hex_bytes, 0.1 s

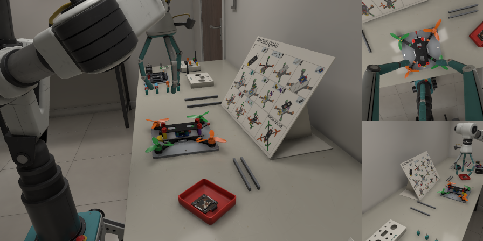R -60 240 768, 0 100 0, -59 0 -81, 80, tips 0 -46 200, 40 23 200, -40 24 200. Base. Camera 428, -3 42 91, 100 8 0

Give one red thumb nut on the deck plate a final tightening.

done
